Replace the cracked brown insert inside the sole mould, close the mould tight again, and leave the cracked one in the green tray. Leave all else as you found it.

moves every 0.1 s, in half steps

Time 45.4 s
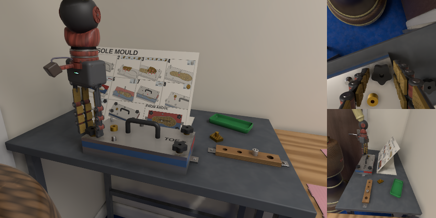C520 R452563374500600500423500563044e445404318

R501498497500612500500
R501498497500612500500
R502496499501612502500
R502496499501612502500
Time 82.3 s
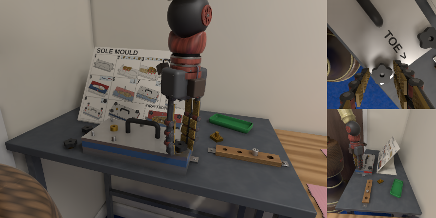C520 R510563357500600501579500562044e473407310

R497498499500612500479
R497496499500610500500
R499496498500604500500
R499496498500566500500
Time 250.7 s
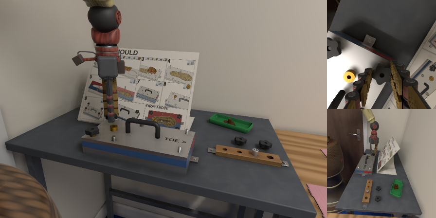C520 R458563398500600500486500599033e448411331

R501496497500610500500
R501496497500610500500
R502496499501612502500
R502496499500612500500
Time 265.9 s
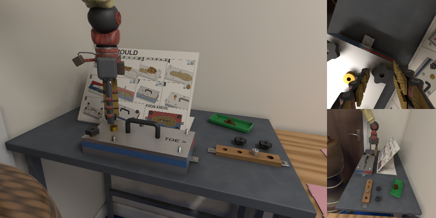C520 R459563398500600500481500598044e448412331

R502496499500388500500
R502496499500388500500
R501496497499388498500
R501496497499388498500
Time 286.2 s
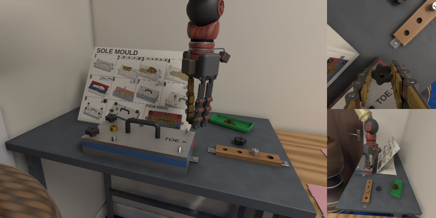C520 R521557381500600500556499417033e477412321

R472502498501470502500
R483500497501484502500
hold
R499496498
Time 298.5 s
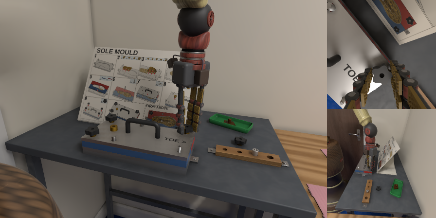C520 R517563381500600499585500553033e477414323

R499496498502568499500
R499496498502528499500
hold
R499496498500502500500
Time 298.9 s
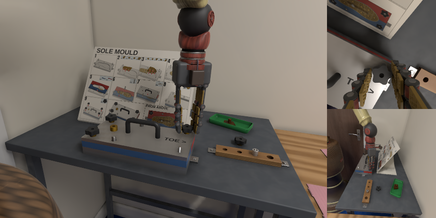C520 R517563381500600500597500524037e477414323

hold
hold
hold
hold
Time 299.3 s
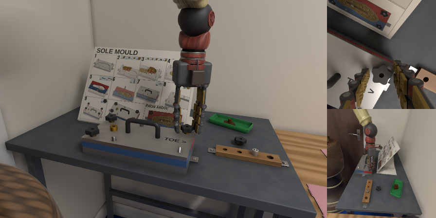C520 R517563381500600500597500524044e477414323

R498496497502452499500
R498496497502406499500
R499496498499390498500
R499498498499388498500
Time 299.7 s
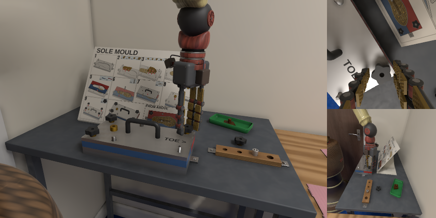C520 R517563381500600500563500578044e477414323

R499498498500388500500
R499498498500388500500
R499496498500388500500
R499496498499388498500
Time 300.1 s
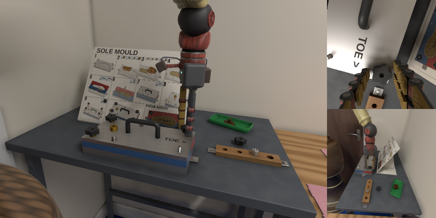C520 R517563381500600500484500599044e477414323

R499496498499388498500
R497496499500388500500
R499496498500388500500
R499496498500388500500
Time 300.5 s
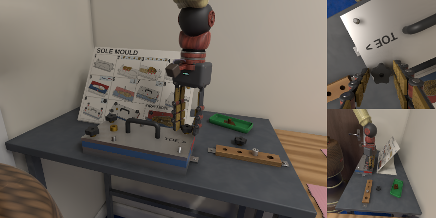C520 R517563381500600500416500554044e477414323

R499498498499388498500
R499498498499388498500
R496496498500388500500
R497496499500388500500
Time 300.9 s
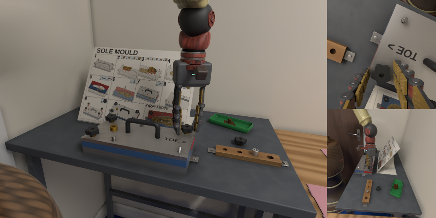C520 R517563381500600500404499473044e477414323

R499496498502388499500
R499496498502388499500
R499496498499390498500
R497498499499390498500
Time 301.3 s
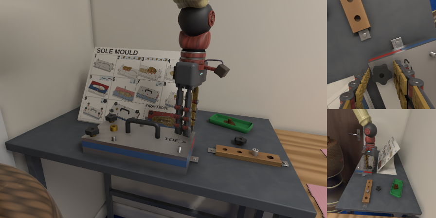C520 R517563381500600500446500416044e477414323

R497498499500388500500
R498496497500388500479
R498496497500388500500
R498496497500396500500
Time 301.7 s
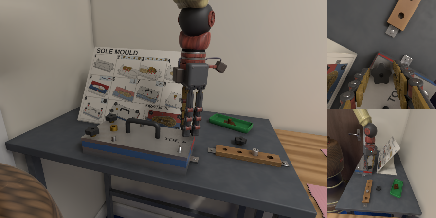C520 R517563381499600500536500407042e477414323

R497496499502434499500
R497496499502476499500
hold
hold
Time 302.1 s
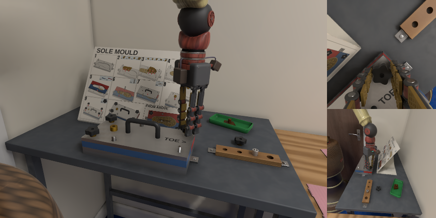C520 R517563381500600500553500415033e477414323

hold
hold
R498496497500546500500
R498496497500592500500
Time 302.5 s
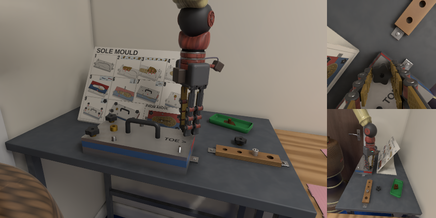C520 R517563381500600500533500405033e477414323

R499496498500610500500
R499496498500612500500
R498496497501612502500
R498496497501612502500
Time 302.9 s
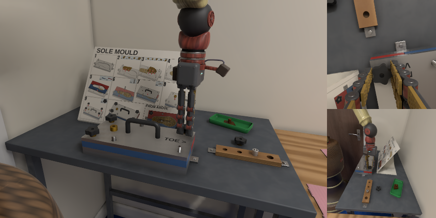C520 R517563381500600500452500412033e477414323

R498496497501612502500
R498496497501612502500
R498496497501612502500
R496496498500612500500
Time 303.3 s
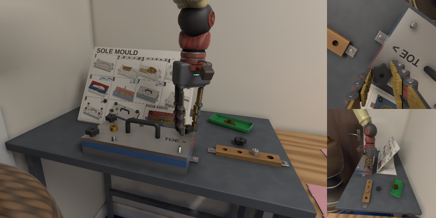C520 R517563381500600500403500477033e477414323

R497496499500612500500
R497496499501612502500
R497496499501610502500
R497496499501610502500
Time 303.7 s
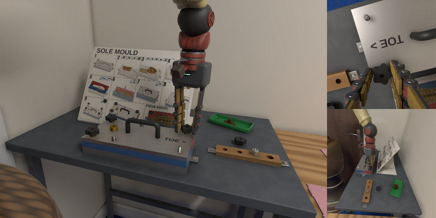C520 R517563381500600500417500556033e477414323

R497496499503612501500
R497496499503612501500
R497496499503612501500
R499496498503612501500
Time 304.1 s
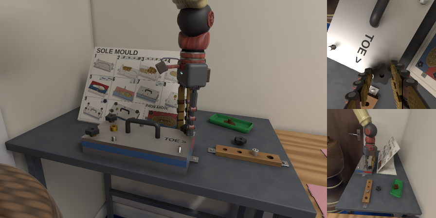C520 R517563381500600499486501599033e477414323

R499496498503612501500
R499496498503612501500
R499496498503612501500
R499496498503612501500
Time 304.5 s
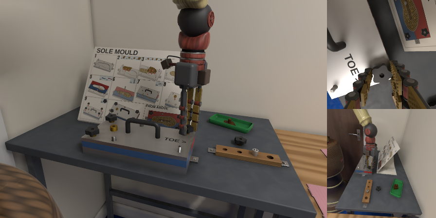C520 R517563381500600499564501577033e477414323

R499496498502610499500
R499496498502604499511
R499496498502568499500
R499496498502528499500
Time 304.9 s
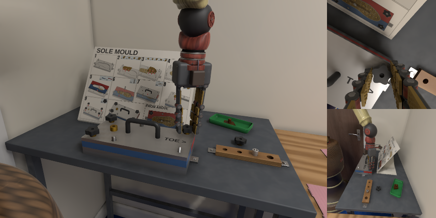C520 R517563381500600500596500527033e477414323

hold
R499496498500502500500
hold
hold
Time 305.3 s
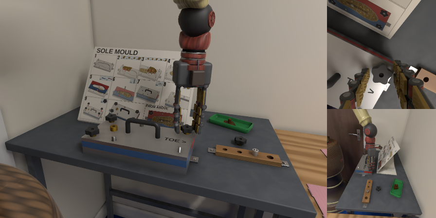C520 R517563381499600500597501524044e477414323

hold
hold
R498496497501452497500
R498496497501406497500
R497496499500390500500
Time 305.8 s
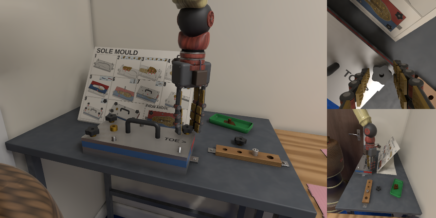C520 R517563381500600500583500555044e477414323

R499498498500388500500
R499498498500388500500
R499498498499388498500
R499496498499388498500
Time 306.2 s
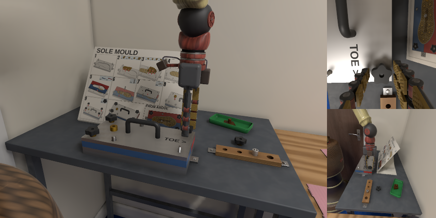C520 R517563381500600500515500599044e477414323

R499496498500388500500
R499496498500388500500
R499496498499388498500
R499496498499388498500
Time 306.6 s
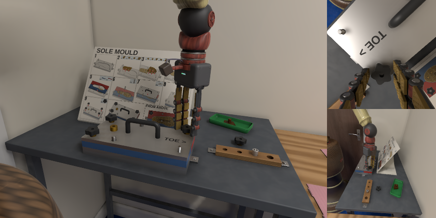C520 R517563381500600500437500577044e477414323

R497496499500388500500
R499498498500388500500
R499498498500388500500
R499496498499388498500
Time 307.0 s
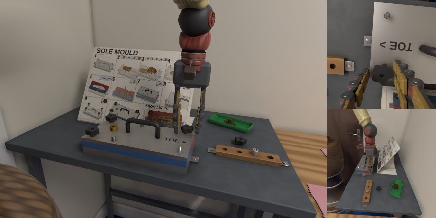C520 R517563381499600500400499504044e477414323

R497496499499390498500
R496496498500390500500
R498496497500388500500
R499496498502388499500
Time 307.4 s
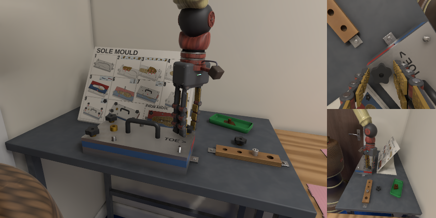C520 R517563381500600500430499429044e477414323

R499498498502388499500
R499498498500388500500
R497496499499388498479
R497496499499388498500
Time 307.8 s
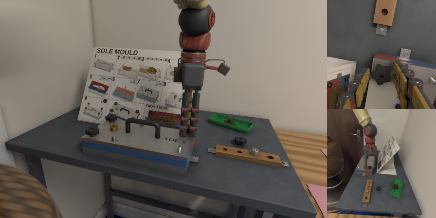C520 R517563381500600500495500400044e477414323

R496496498500396500500
R498496497500434500500
hold
hold
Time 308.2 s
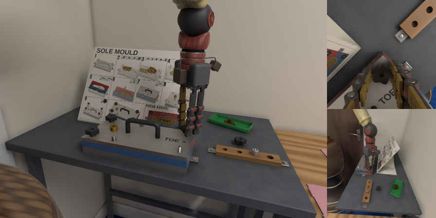C520 R517563381500600500553500415035e477414323

hold
hold
hold
R499498498500546500500
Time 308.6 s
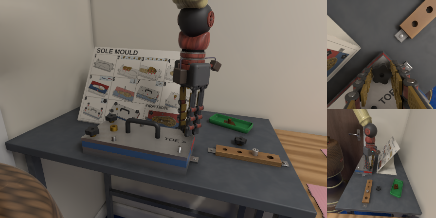C520 R517563381500600500553500415033e477414323

R499498498500592500500
R499498498500610500500
R499498498500610500500
R499498498501612502500
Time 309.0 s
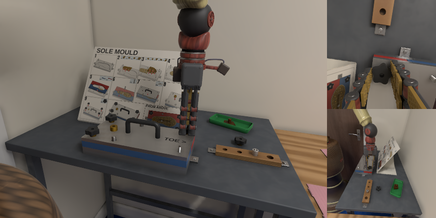C520 R517563381500600500481500402033e477414323

R498498497501612502500
R498498497500612500500
R498498497500612500500
R498498497500612500500
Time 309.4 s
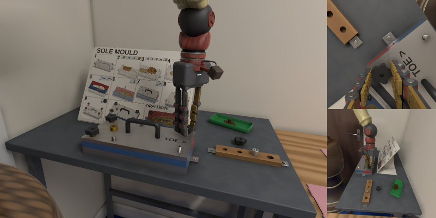C520 R517563381500600500414500448033e477414323

R498498497500610500500
R498498497500610500500
R498498497502612499500
R498498497502612499500
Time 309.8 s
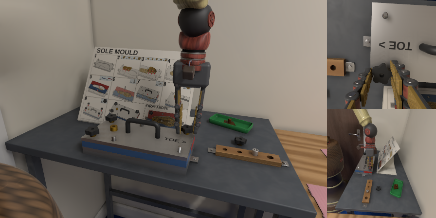C520 R517563381500600500404500528033e477414323

R496498498500612500500
R497498499501612502500
R497498499501612502500
R497498499501612502500
